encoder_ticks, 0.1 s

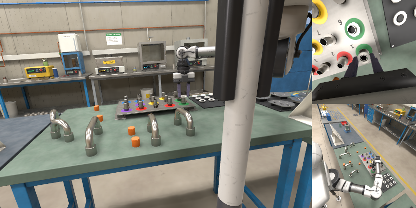R joints 47 92 -89 104 -87 90 -115, 734 49 85, 0 1 -100, -13 -99 -1, 36. Torso joints 671. Base. Camera -144 342 313, 95 -15 -29, -17 -98 -6
2580,3095,1033,3234,1055,3071,743,36,671,0,0,2048

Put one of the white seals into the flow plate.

2580,3083,1017,3236,1038,3059,743,25,671,0,0,2048
